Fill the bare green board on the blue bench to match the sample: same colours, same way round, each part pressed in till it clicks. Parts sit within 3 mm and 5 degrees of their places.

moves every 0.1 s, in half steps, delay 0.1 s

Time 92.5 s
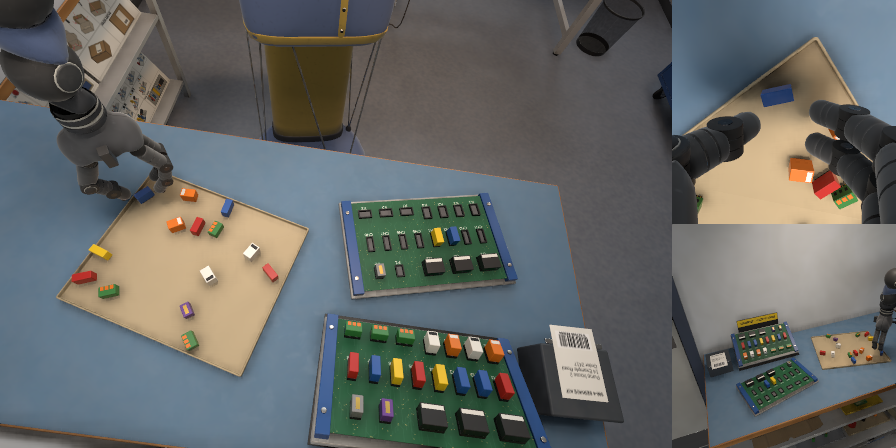C564 R416645337501600500587499549039t500469676i515530678m485530678e331535396

R494502505
hold
R502496502
hold
R502502502
R502512502
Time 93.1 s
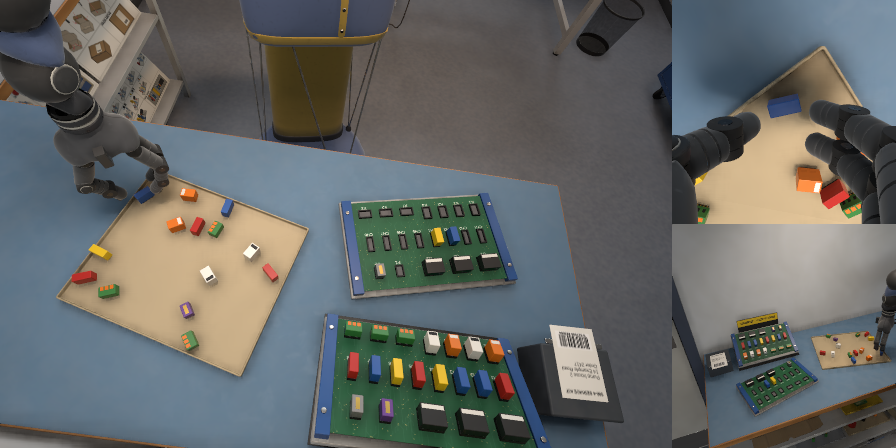C564 R415646338500600500588500548039t500469676i515530678m485530678e329537398

R502520502
R502524502
R502524502i500499500
R502518502500498500500t500505499i500495499m500496499
R502508502t500501500i500498500m500499500
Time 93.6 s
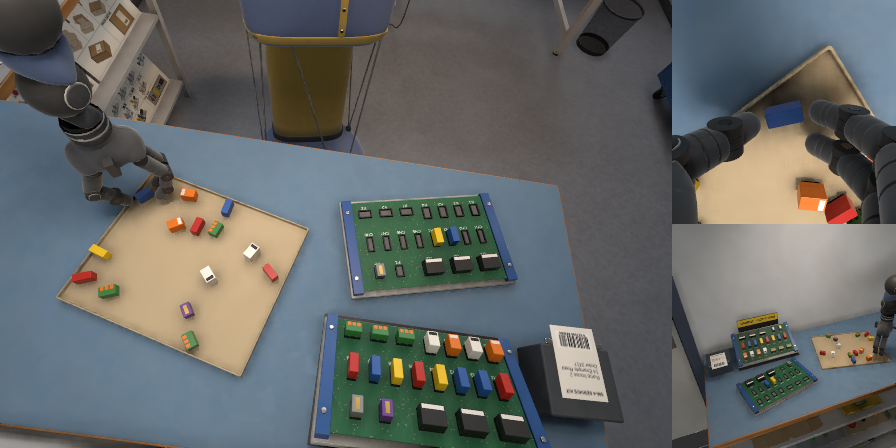C564 R415653338500600500588500548039t500469676i515530678m485530678e329540396

Rt500506499i500495499m500495499
Rt500500501i500500501m500499501
Rt500503500i500497500m500498500
Rt500501501m500499501
Rt500510500i500489500m500490500
Rt500504499i500496499m500497499
Rt500511496i500491497m500492497
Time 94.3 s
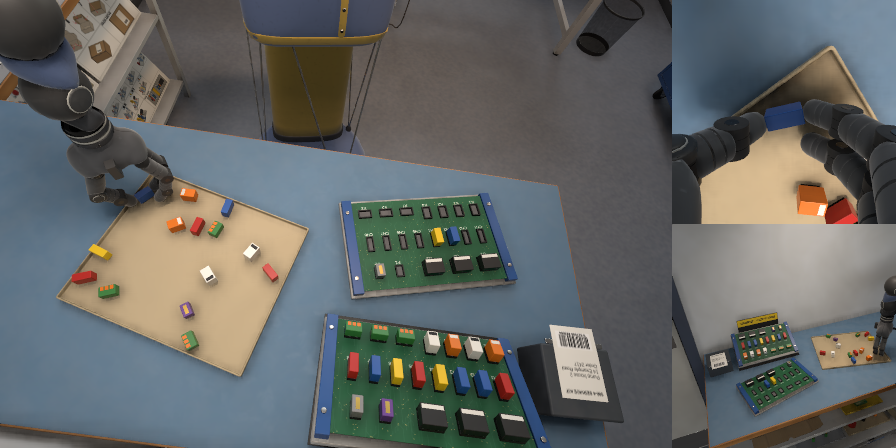C564 R415654338500600500587500549025t500475677i515524679m485522678e329541396

Rt500517493i500485494m500490496
Rt500517493i500484494m500490496
R502492502t500517493i500480493m500491497
R502486502t500516494i500478493
R502474502t500515495m500497500e499488506
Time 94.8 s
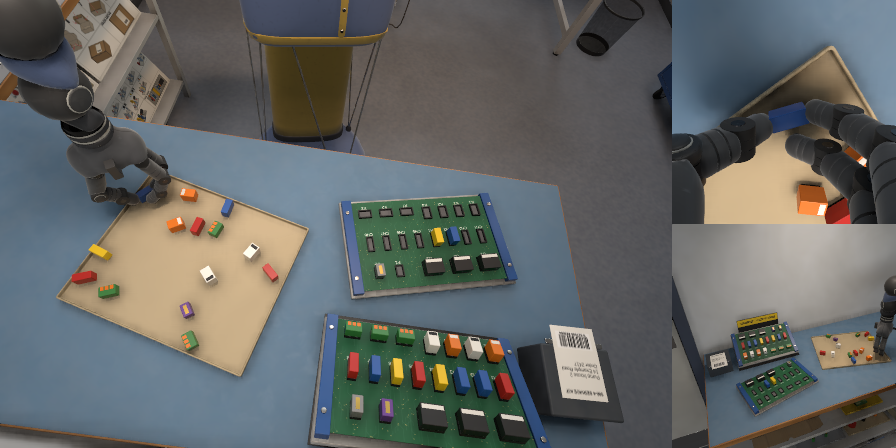C564 R415653337500600500587500549016t500480675i515526679m485511673e329541396

R502464502t500514495i500477492
R502462502
R502468504t500515495i500475492m500498500
R502480502
hold
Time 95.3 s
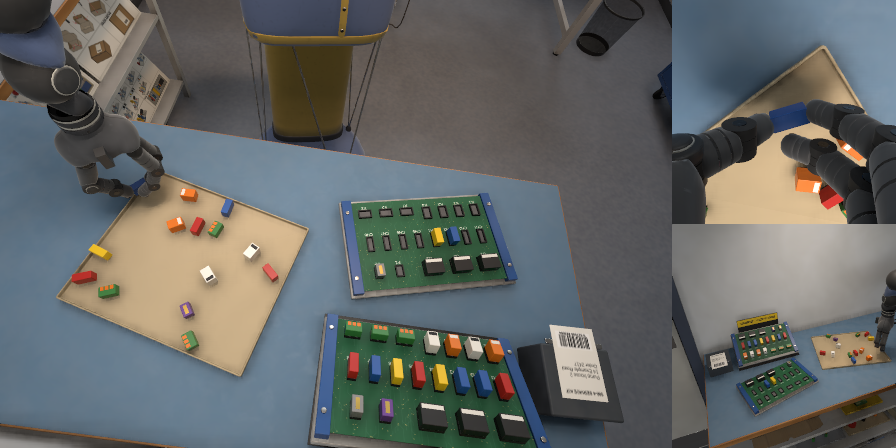C564 R415645338500600500587500549014t500480675i515526679m485508673e329537398

hold
hold
R512490501
R524482501500498500500
R544474499500494500500
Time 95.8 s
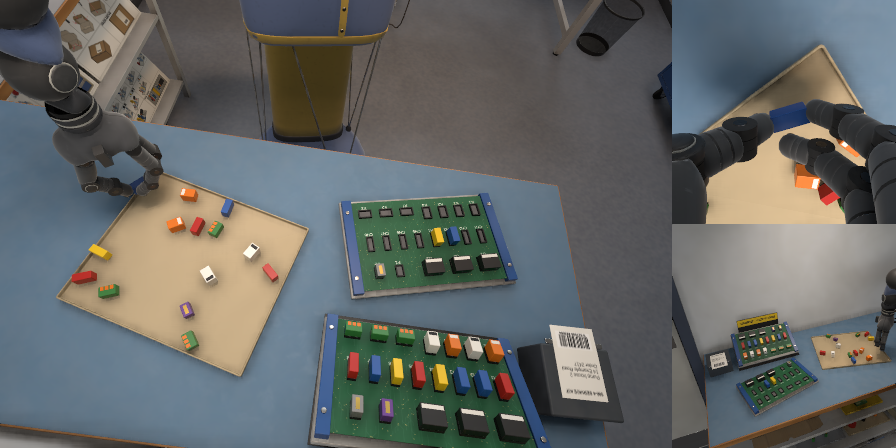C564 R416645337500600500587500549014t500481676i515526679m485507673e330536397

R564468495500490500500e540468464
R582466491502488500500i500474491e554458454
R594466492502486500500
R600472494502486500500
R600480494502486498500e569474445
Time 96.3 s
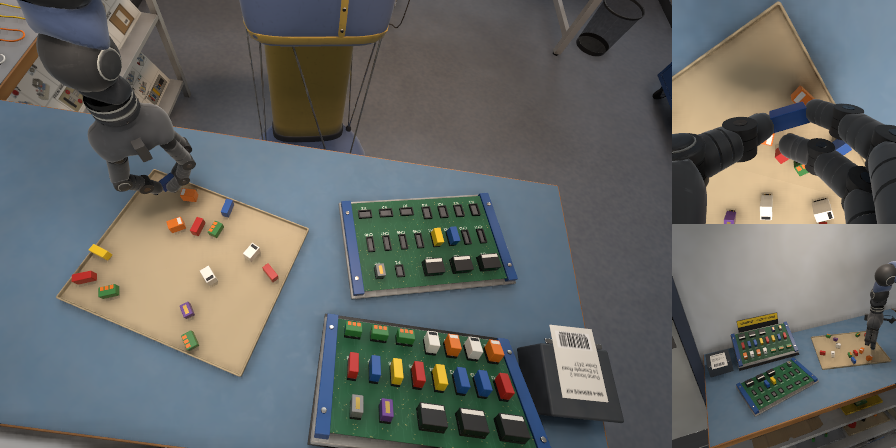C564 R434637335500600501582500557014t500481676i515526679m485507673e343526385

R602486491502486498500e573476446
R604490491500486498500e575482446
R604496491500486498500e577490446
R602496491502486498500e577490450
R602496491502486498500e580492453
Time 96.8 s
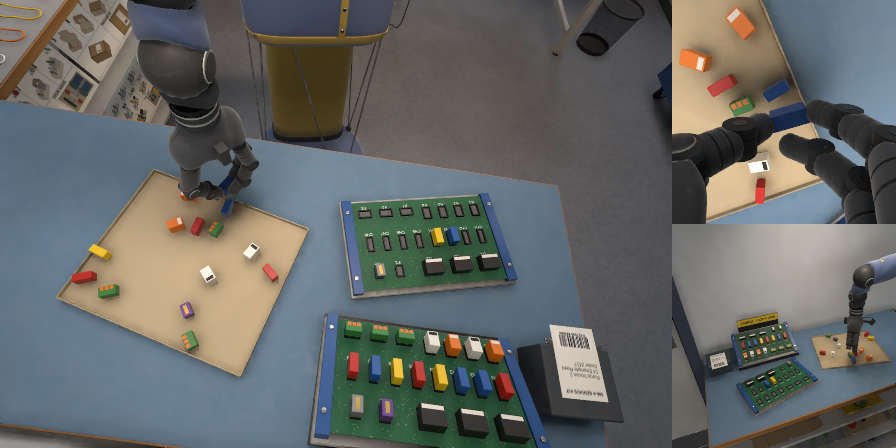C564 R462634332500600502574499567014t500480676i515526679m485507673e366519369

R602498493500486498500e582494455
R604498491500486498500e584498457
R604496491500484498500e586498461
R602498491502484498500e587498465
R602496491502486498500e589500469
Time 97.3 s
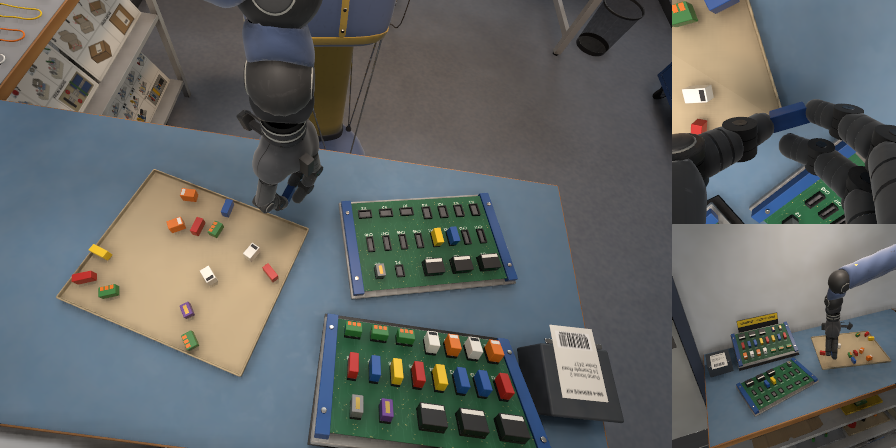C564 R491634329500600504563497577014t500480676i515526679m485507673e392516356

R602498491500486498500e590502473
R602498493500486498500e592504474
R602496493500486498500e594504478
R604498491500486498500t500514495i500474490e597504482
R604498491500486500500
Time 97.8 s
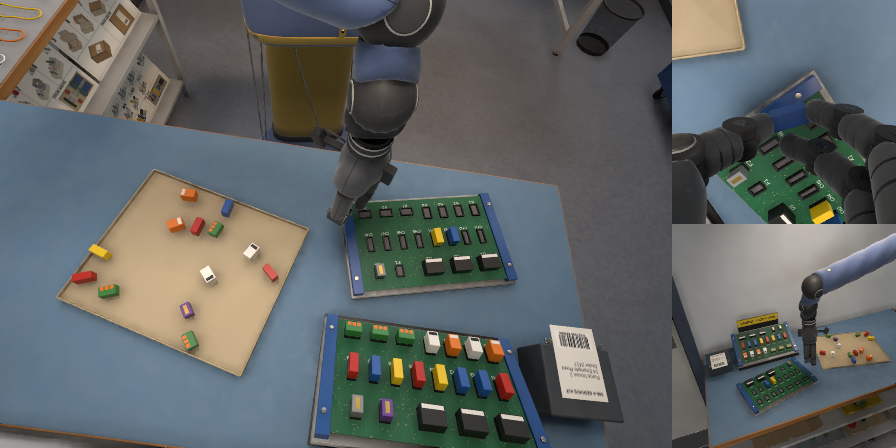C564 R519634326500600506552495585014t500480676i515526679m485507673e419515348

R602496491500486500500
R600498494500486498500
R602502493500486498500e598510498
R602506491500486500500e605512501
R602508491500486500500e605516503
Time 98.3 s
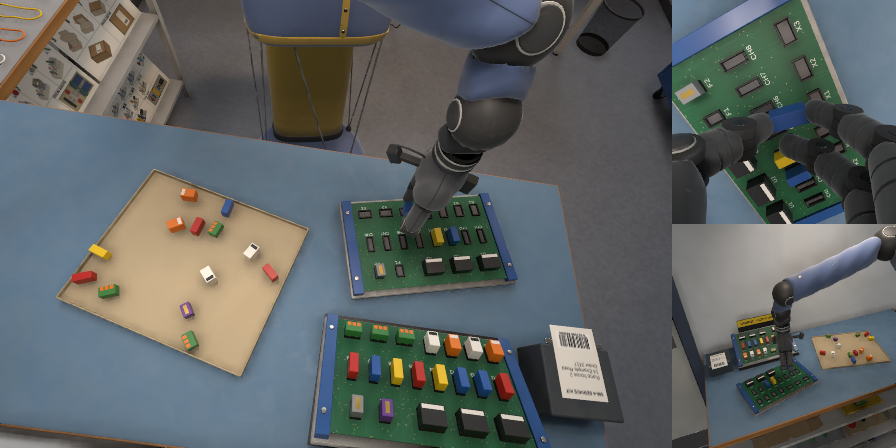C564 R547634323499600507540494591014t500480676i515526679m485507673e448516346

R600514492500486498500e603518507
R596518492500486498500e600524510
R584520493498488498500
R570520497498490498500
R548514497498492500500
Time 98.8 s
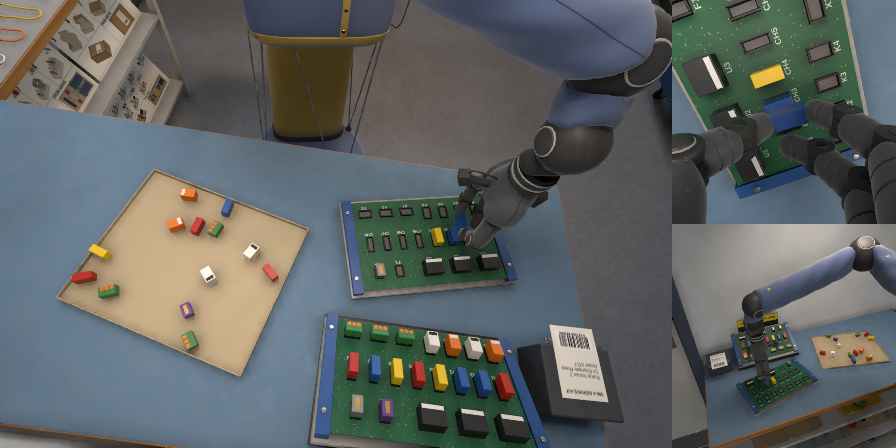C564 R574639320498600509528492596014t500480676i515526679m485507673e476521348

R528508499
R514502501500498498500
R502500502
hold
hold
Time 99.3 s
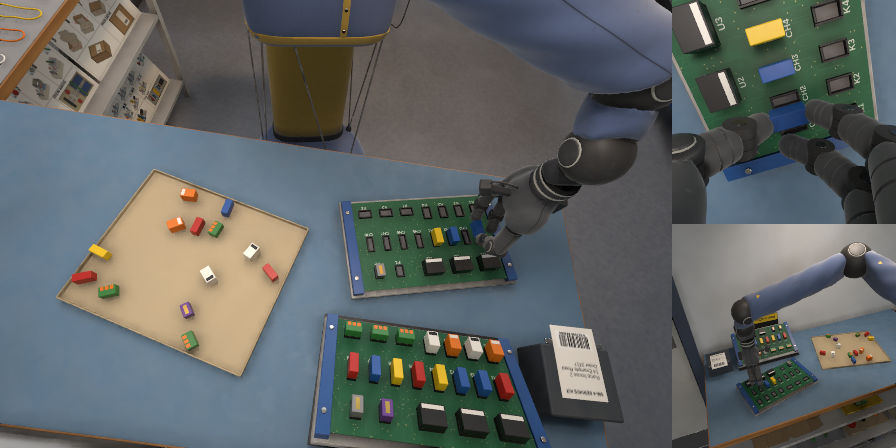C564 R582642319498600509523492597014t500480676i515526679m485507673e484523350

R500498502498500500500
hold
R500502502
R496512504500500498500
R496522504
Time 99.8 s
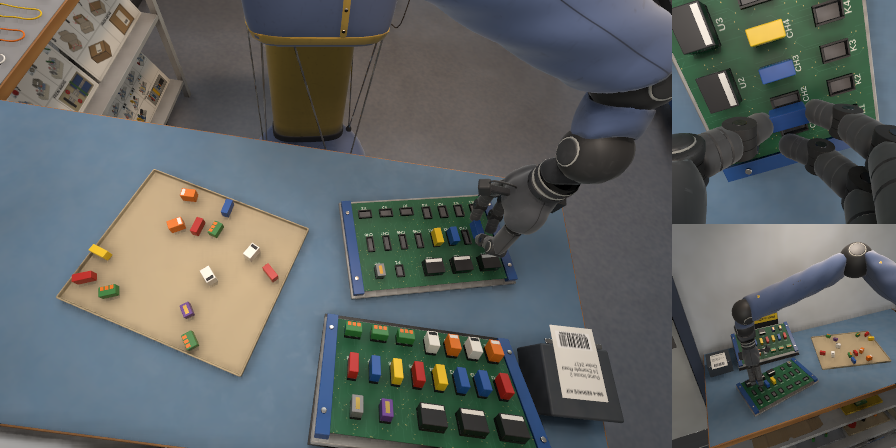C564 R581642319498600508523493597014t500480676i515526679m485507673e484523350

R498524502
R500524502500498500500
R500520502
R500518502
R500520502
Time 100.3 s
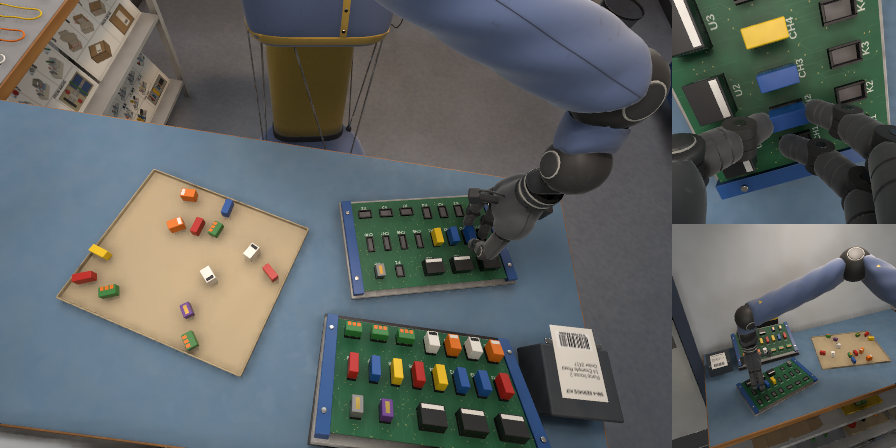C564 R581649319499600508522492597014t500480676i515526679m485507673e483528347

R500522502
Rt500517493i500478494
R500510504
R500494504
R500486504
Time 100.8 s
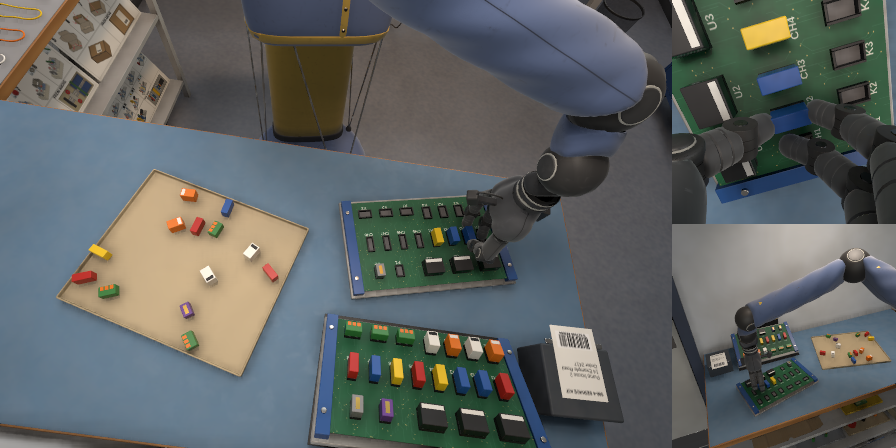C564 R581650319499600508523493597013t500482675i515527679m485507673e483529347

hold
Rt500518492i500475492m500499500
hold
hold
R502494502t500510497i500488497
Rt500501500i500499500
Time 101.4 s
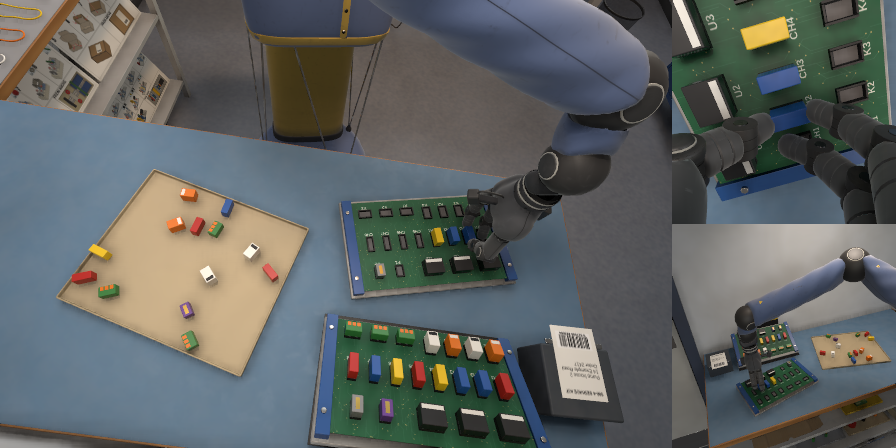C564 R581649319499600508522492597013t500481676i515527680m485506673e482528347

R503496506t500499500i500501500m500502500
R503498510t500498499i500502499m500504500
Rt500497499i500504499m500505500
R501498506t500495499i500506499m500512502
Rt500495499i500501499m500514503e506502501
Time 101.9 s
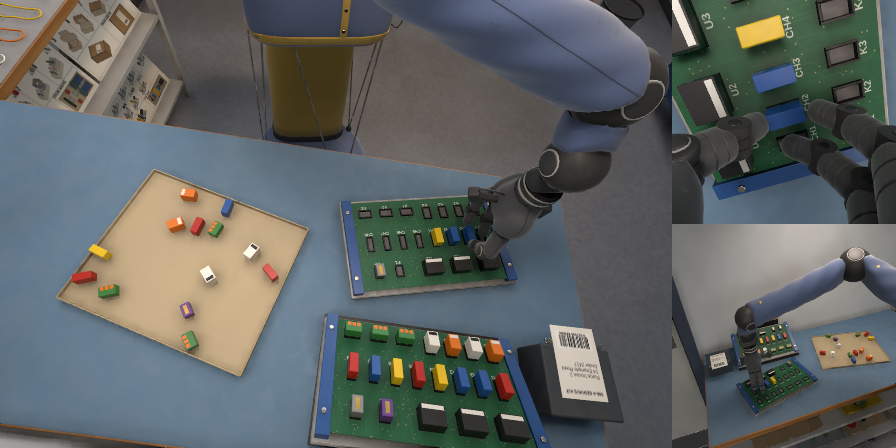C564 R581649320499600508522493597024t500474676i515531679m485512673e483528347

Rt500495500i500498499m500514504
Rt500498500i500496499
Rt500500501m500506502
hold
hold
R498498502i500499500
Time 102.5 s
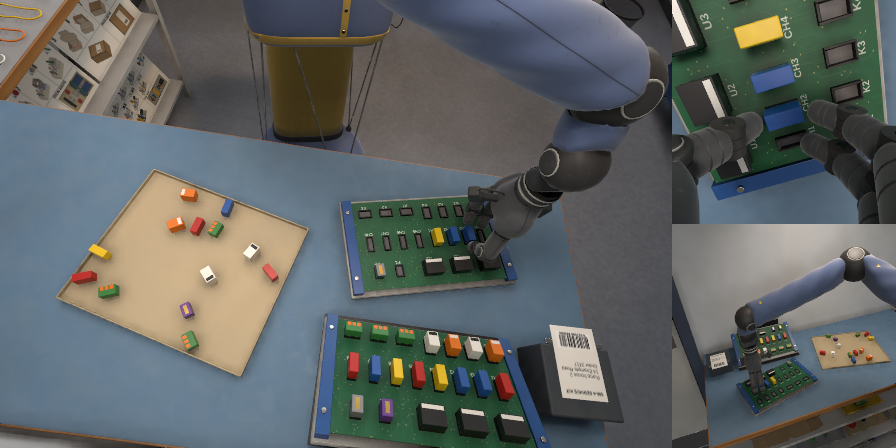C564 R581649320499600508523493597034t500471677i515528678m485526678e483527348

hold
hold
hold
R502492502
R502484502
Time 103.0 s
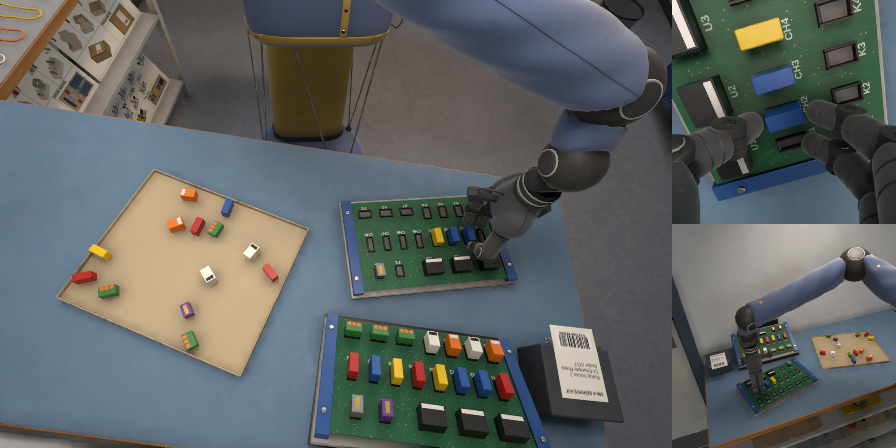C564 R581649320499600508523493597034t500471677i515528678m485527678e483527348

R500474502
R498464502t500497500i500502500m500503500
R490458501500498500500
R478456500500494500500t500498500i500502500
R455460497500488500500e468464505
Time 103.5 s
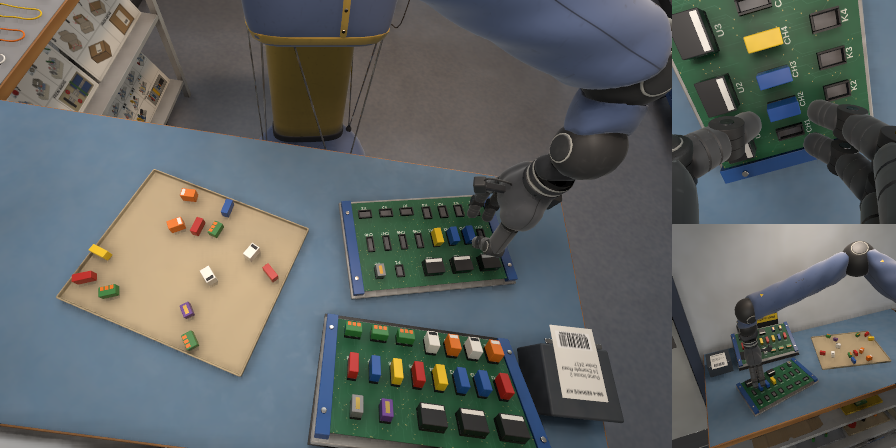C564 R578639320499600508520493598038t500469677i515529678m485529678e479521349

R435462493500482500500
R417470491500476500500
R404480488498472500500
R398490489498472502500
R398494489500472502500
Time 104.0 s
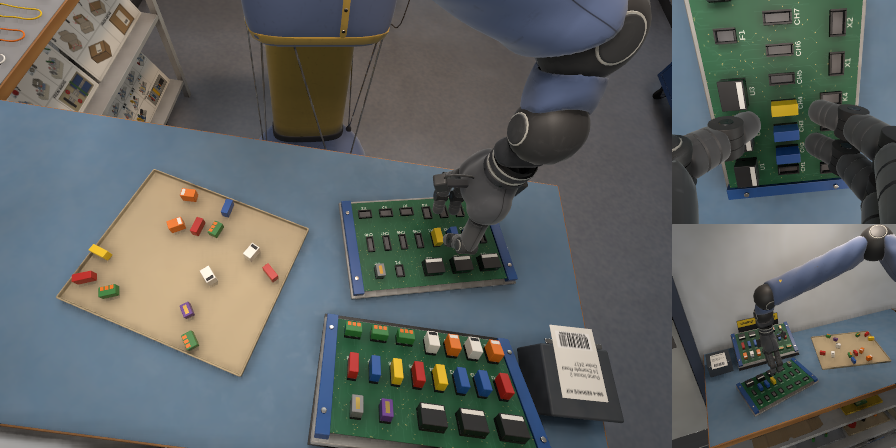C564 R558633317498600506500494600039t500469677i515530678m485530678e464512349

R400498488500472500500e422478504
R398498489500472500500
R398496489500470502500
R398496489500470502500
R400496488498472500500e425482512
